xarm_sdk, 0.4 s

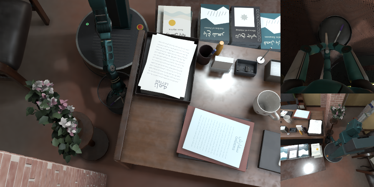R 420 101 215, 19 6 -98, -76 -62 -19, 5, tips 0 -12 152, 9 5 152, -9 5 152. Camera 992 368 2159, -29 -6 -96, -9 100 -4
arm.set_servo_cartesian([419.7, 100.5, 215.5, -169.1, -4.2, -51.8])
arm.set_gripper_position(31)
arm.move_thumb(0.0, -11.9, 151.7)
arm.move_index(9.1, 5.3, 152.1)
arm.move_middle(-9.0, 5.2, 152.4)

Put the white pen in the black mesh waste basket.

arm.set_servo_cartesian([418.1, 100.2, 161.3, -169.1, -4.4, -51.7])
arm.set_gripper_position(0)
arm.move_thumb(0.0, -4.5, 148.3)
arm.move_index(1.1, -2.7, 147.1)
arm.move_middle(-0.1, -2.8, 147.0)
